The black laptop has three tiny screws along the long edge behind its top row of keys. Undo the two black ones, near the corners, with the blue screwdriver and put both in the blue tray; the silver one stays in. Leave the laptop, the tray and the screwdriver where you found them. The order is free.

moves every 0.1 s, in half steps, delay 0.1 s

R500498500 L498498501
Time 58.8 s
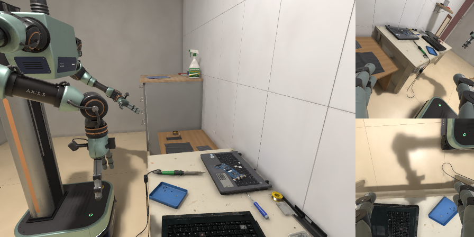C518 R443587376500600500484500599126t500425646i512574647m488574647e377494347 L417585579562534429440462429126t500575645i512426647m488426647e319519603

R523492491500498493500 L509496495500502500500
R561486477499496479500 L523490488497504499500
R586478468498496473500 L533486482497504499500
R589474466497496472500 L538486481497504499500
R585472466497494472500 L538484481497504499500
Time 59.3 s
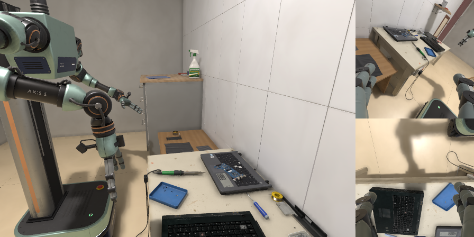C518 R457583371514599499482503598126t500425646i512574647m488574647e378498348 L422583576561532427439461431126t500575645i512426647m488426647e321522602

R582470466495494473500 L539484483498504501500
R580468465493496474500 L538484481498506501500
R578466466492496472500 L539484483
R573466467493496474500 L537484484501504502500
R569464467493496476500 L537482484501504502500
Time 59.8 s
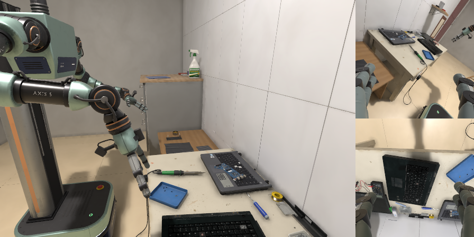C518 R482574360539592495479515597126t500425646i512574647m488574647e381507352 L434579571557532424436460435126t500575645i512426647m488426647e329531597

R566464469493496476500 L540480485501502502500
R564462470491496477500 L542480484501502502500
R561462469491496477500 L543480485502502503500
R558464472490496480500 L541480486
R557462474490496480500 L541478486502502503500
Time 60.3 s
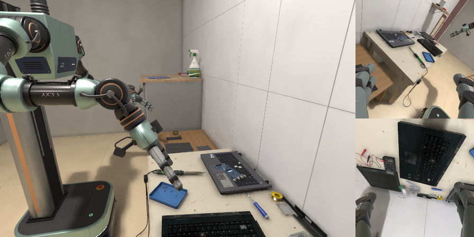C518 R498565352555583491479525594126t500425646i512574647m488574647e385512356 L445575567555534423435459436126t500575645i512426647m488426647e336536594

R554462476490496480500 L542478488
R552464477488498481500 L544476487502500503500
R551462480490498483500 L544474487502498503500
R551462483490496483500 L544472487503498505500
R547462485489496486500 L542470488505498504500
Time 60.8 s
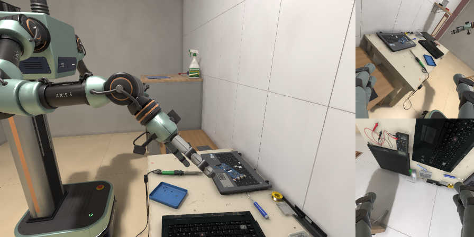C518 R515555345569571485480538590126t500425646i512574647m488574647e395517362 L458568563553538424437458435126t500575645i512426647m488426647e349541589

R548462487489498486500 L545468489504498502500
R548462489487498487500 L545468489504498502500
R548462494487496487500 L546466491503496505500
R545460496487496487500 L545464489503494505500
R544460499488496488500 L545462489504494502500
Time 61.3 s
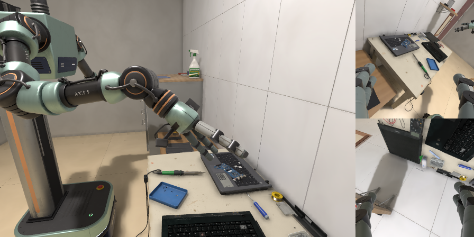C518 R527546343577561481482549586126t500425646i512574647m488574647e403519368 L469561560554542427440458432126t500575645i512426647m488426647e359542586

R543460502488496488500 L543460490504494502500
R543462504487496490500 L542458493505494504500
R543460509487496490500 L544456492505492504500
R543458513488496491500 L543454490502492503500
R542456514486494492500 L541452491502492503500
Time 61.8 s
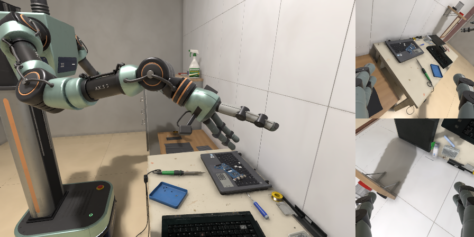C518 R541535344583551477484561578126t500425646i512574647m488574647e416517377 L483549557557547432447458426126t500575645i512426647m488426647e374541581

R541456517486494492500 L540450492504492502500
R541452521486494492500 L541446494504490502500
R541450524486494492500 L538446493502488503500
R540450527486494492500 L536446494502488503500
R539446530484494493500 L536442494501488502500
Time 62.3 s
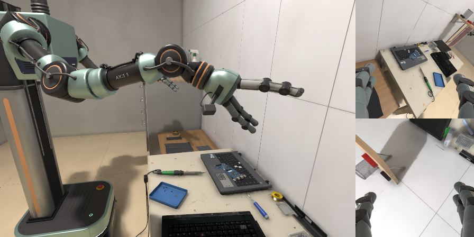C518 R553523349588542476484572568126t500425646i512574647m488574647e426512385 L494536555561550439455459421126t500575645i512426647m488426647e386537576

R539444532484492493500 L535440492501488502500
R536442536484492493500 L534438493501486502500
R536440539484492493500 L531436493501486502500
R535436542482492494500 L529432494501486502500
R534434545482492494500 L529432494501486502500
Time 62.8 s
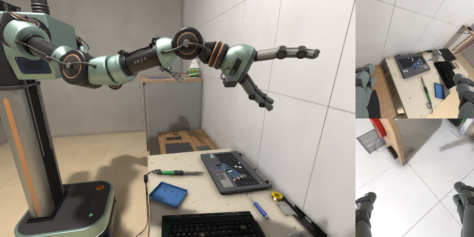C518 R564507358591534477483582555126t500425646i512574647m488574647e435503393 L504519553567552448466459415126t500575645i512426647m488426647e398531571

R532432548481492493500 L526432493500484500500
R529428550480492494500 L524428493500484500500
R526424554480490494500 L521424492499484498500
R525420555480490494500 L519424493497484499500
R522422555480492494500 L515426493497482499500
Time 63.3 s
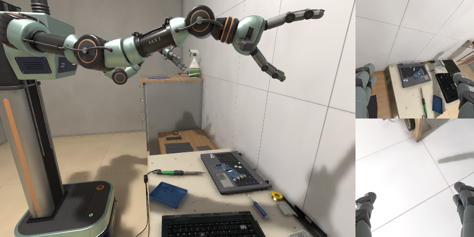C518 R574488372595525480484591537126t500425646i512574647m488574647e442491402 L511500551574552457479458412126t500575645i512426647m488426647e409522565

R518418557479492492500 L513424494497482499500
R510438543484492493500 L507442496497488499500
R501468521 L502470496499494498500
R496492505497500499500
L498498501
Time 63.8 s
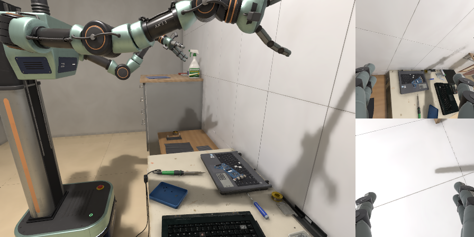C518 R577476380596519482486596525126t500425646i512574647m488574647e444484406 L513489550578551464487457411126t500575645i512426647m488426647e414517561

hold
hold
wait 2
L496498500
L494496501
hold
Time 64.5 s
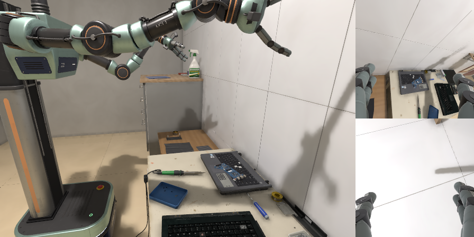C518 R577476380596519481486596525126t500425646i512574647m488574647e444484407 L513489550578551464487457411126t500575645i512426647m488426647e414517562

hold
hold
Rt500498498i500511495m500511495
Rt500510503
Rt500522507
Rt500524507
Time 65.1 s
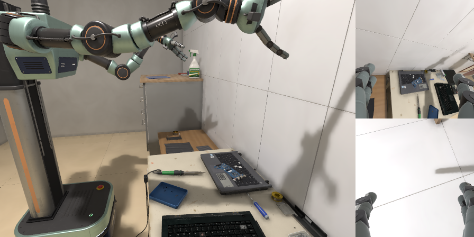C518 R577476380596519481486596525126t500429646i512582643m488582643e444484407 L513488550578551464487457411126t500575645i512426647m488426647e414517562

Rt500518504
hold
Rt500505500
Rt500505500
Rt500505500
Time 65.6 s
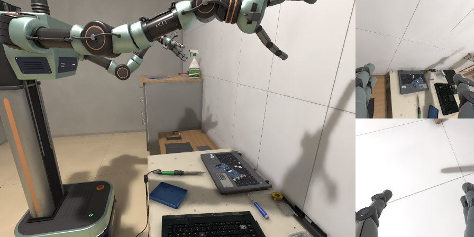C518 R577476380596519481486596525115t500452652i512584642m488584642e444484407 L513488550578551464487457411126t500575645i512426647m488426647e414517562

Rt500505500
Rt500505499
Rt500504499
Rt500504499
Rt500505499
R492496502t500505499
R489494502t500505499
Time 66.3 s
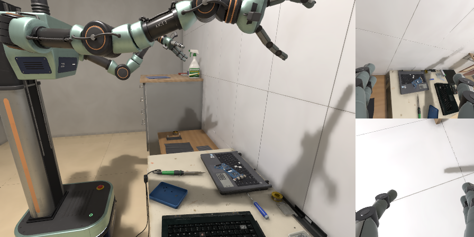C518 R577476380596519481486596525105t500462651i512584642m488584642e444484406 L513488550578551464487457411126t500575645i512426647m488426647e414517562

Rt500505498
Rt500504498
Rt500504498
Rt500505498
Rt500506498
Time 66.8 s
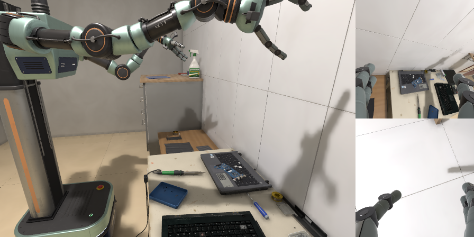C518 R577476380596519481486596525098t500469648i512584642m488584642e444485406 L513488550578551464487457411126t500575645i512426647m488426647e414517562

R494500501t500506497 L498502501
R494506501t500505497e501504502 L498508501e502506499
R494514501t500505497e501510502 L498514501e502514499
R497520502e501516502 L498520501e503520501
R497526502e502522503 L497524502e503526501
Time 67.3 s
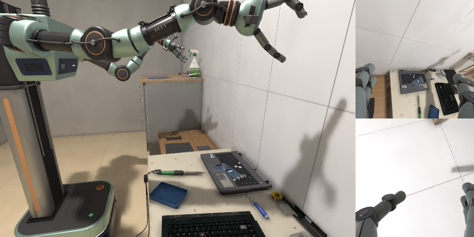C518 R576478380596519481486596525090t500477644i512584642m488584642e444487406 L513491550578551464487457411126t500575645i512426647m488426647e414518562

R495532503e501528502 L496532500e503534501
R494536501e501534502 L497538499e502538499
R496542500t500499501e501538502 L497544499e499542498
R496550500e501542502 L498550501e497546499
R496546500e501540502 L498546501e498544501
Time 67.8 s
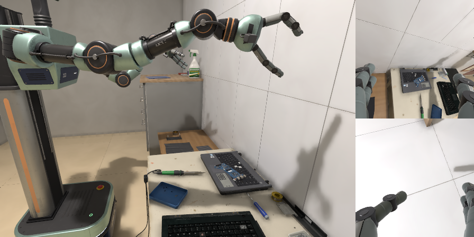C518 R576491380596519481486596525090t500478644i512584642m488584642e444500406 L513503550578551464487457411126t500575645i512426647m488426647e413531562

R496540500e501538502 L497542502e500540500
R494536501e501534502 L497538502e502538499
R494534501e501532502 L496534500e502536499
R496536500e501532502 L497536499e502536499
R496534500e501530502 L498536501e502536499
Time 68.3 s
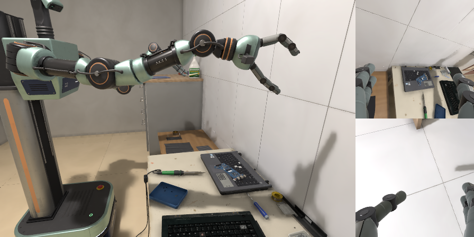C518 R576501380596519481486596525090t500477644i512584642m488584642e444509406 L513513550578551464487457411126t500575645i512426647m488426647e413540562

R497532502e501532502 L498536501e503536501
R497536502e501534502 L498536501e503538501
R495540503e501538502 L498540501e502540499
R494538501e501536502 L497538499e502538499
R496536500e501532502 L497538499e500538500
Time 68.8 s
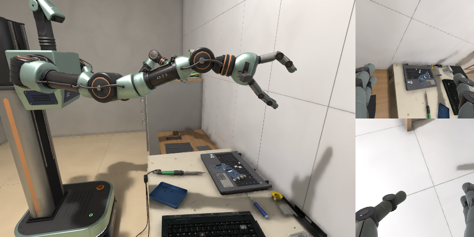C518 R576512381596519481486596525090t500477644i512584642m488584642e444522406 L513525550578551464487457411126t500575645i512426647m488426647e413553562

R496536500e501532502 L496538500e500538500
R496536500e501534502 L497538502e500538500
R496536500e501534502 L498536501e503536501
R496536500e501534502 L498538501e503538501
R496536500e501534502 L498536501e502538499
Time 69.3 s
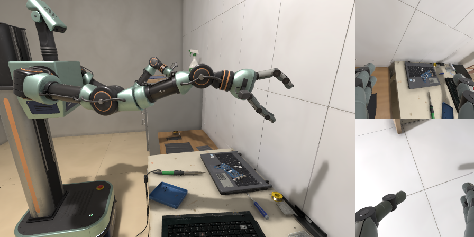C518 R576522380596519481486596525090t500477644i512584642m488584642e444530406 L513535550578551464487457411126t500575645i512426647m488426647e413561562

R497538502e501534502 L498538501e502538499
R497538502e501536502 L498538501e502538499
R497534502e501534502 L497536499e502538499
R496536500e501536502 L497538499e502538499
R496536500e501536502 L498536501e502538499
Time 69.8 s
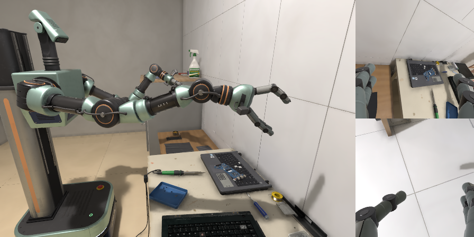C518 R576534381596519481486596525090t500477644i512584642m488584642e444543406 L513547550578551464487457411126t500575645i512426647m488426647e413574562

R496540500e501538502 L498540501e500540500
R496538500e501536502 L497540502e500540500
R496536500e501536502 L497538502e500540500
R496536500e501536502 L498538501e502540499
R497540502e501538502 L497540499e502542499
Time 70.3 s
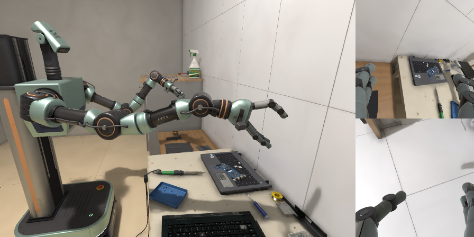C518 R576545380596519481486596525090t500477644i512584642m488584642e444554406 L513558550578551464487457411126t500575645i512426647m488426647e413585562

R497542502e501538502 L497542499e502542499
R497540502e501538502 L498540501e502540499
R496536500e501536502 L498538501e502538499
R496536500e501534502 L498536501e502538499
R496538500e501536502 L498538501e500540500
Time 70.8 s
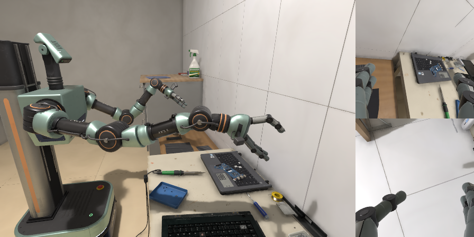C518 R576556380596519481486596525090t500477644i512584642m488584642e444565406 L513569550578551464487457411126t500575645i512426647m488426647e413596562

R497538502e501536502 L498538501e500540500
R497538502e501536502 L497540499e502540499
R497536502e501534502 L497538499e502538499
R496534500e501532502 L498536501e502536499
R496536500e501534502 L498536501e502536499
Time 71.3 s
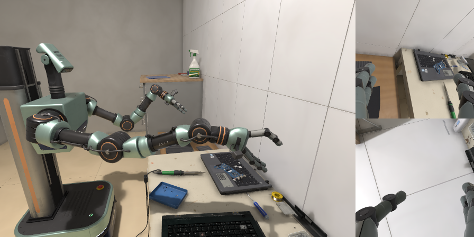C518 R576567381596519481486596525090t500477644i512584642m488584642e444576406 L513580550578551464487457411126t500575645i512426647m488426647e413607562

R497534499e501532502 L498534501e503536501
R497528499e501530502 L498530501e504534500
R496522500e501526502 L498526501e507532500
R497516502e501518502 L498516501e504522500
R497510502 L497508499e502512499
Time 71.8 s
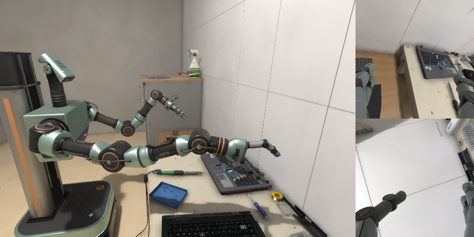C518 R576574380596519481486596525090t500477644i512584642m488584642e444583406 L513588550578551464487457411126t500575645i512426647m488426647e414615562

L497504499
hold
hold
hold
R497500499 L498502501
R497508499e501506502 L498510501e500510500
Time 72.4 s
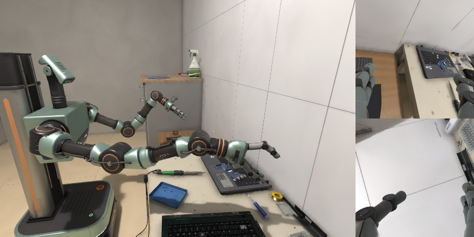C518 R576575381596519481486596525090t500477644i512584642m488584642e444585406 L513588550578551464487457411126t500575645i512426647m488426647e414616562

R496522500e501522502 L498522501e502524499
R497538502e501536502 L498536501e500538500
R498548501e500544500 L500548500e497546499
R497550502e500546500 L498552501e497550499
R496542500e500542500 L498544501e500544500
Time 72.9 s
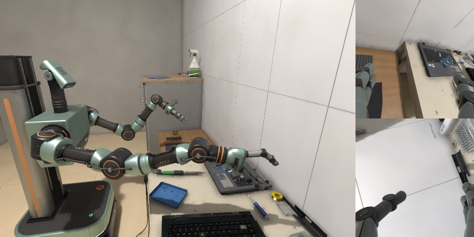C518 R576585381596519481486596525090t500477644i512584642m488584642e444595406 L513598550578551464487457411126t500575645i512426647m488426647e413627562

R496536500e501538502 L497538499e502540499
R497538499e501536502 L497538499e502540499
R498540501e501538502 L498540501e500540500
R497540502e501538502 L498540501e500540500
R497534502e501536502 L498536501e500538500
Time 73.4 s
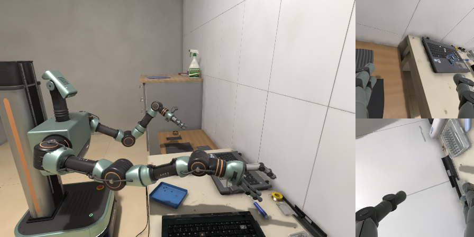C518 R576597380596519481486596525090t500477644i512584642m488584642e444607406 L513610550578551464487457411126t500575645i512426647m488426647e413638562

R497532499e501534502 L498534501e502536499
R497528499e501530502 L498530501e504534500
R498516501e501520502 L500516500e507522500
R497502502
hold
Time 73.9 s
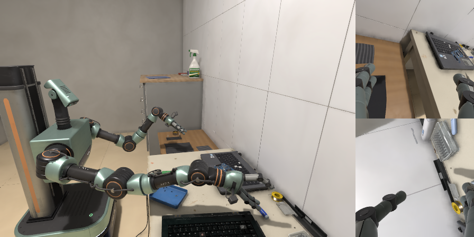C518 R576604381596519481486596525090t500477644i512584642m488584642e444614406 L513617550578551464487457411126t500575645i512426647m488426647e414645562

hold
hold
hold
R501532497
R504562495
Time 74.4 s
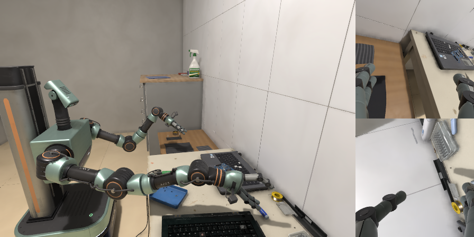C518 R576604381596519481486596525090t500477644i512584642m488584642e444614406 L513617550578551464487457411126t500575645i512426647m488426647e414645562

R502564496
R496540500
R482518504502500503500
R468514506502500511500i500505497
R460510508502500515500i500515491
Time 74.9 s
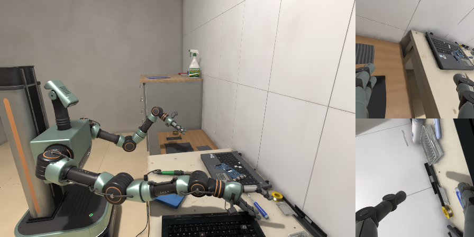C518 R576615380596519482486595526086t500477644i512576646m488584642e443621406 L513617550578551464487457411126t500575645i512426647m488426647e414645562

R457510510503500517500i500520490
R455514511502500518500i500520490m500507496
R454514509502498518500t500499500i500520490m500510494
R458516507502498518500i500520489m500511493
R459516509502500518500m500512492
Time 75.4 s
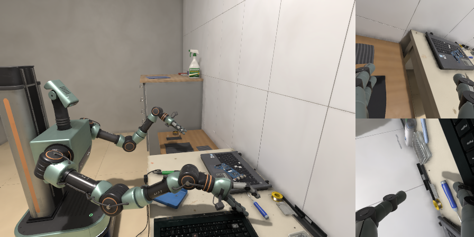C518 R565615383594530483475593528084t500477645i512573648m488583642e438632402 L513617550578551464487456411126t500575645i512426647m488426647e414645562

R457518510502500518500t500499500i500520489m500512492
R457518510502500518500i500520489
R456520508502500518500i500520489m500509495
R459520509502500518500m500506497
R456520508501500516500
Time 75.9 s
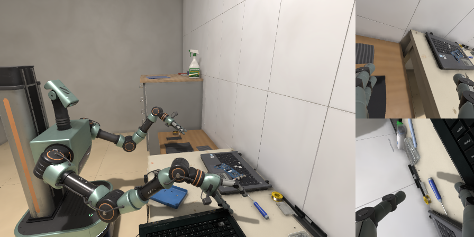C518 R554615386590541483466589530088t500476644i512574647m488588640e436637400 L513617550578551464487456411126t500575645i512426647m488426647e414645562

R457520510501500513500
R471518506t500501500i500514493
Ri500518490m500502499
Ri500520489m500499500
hold
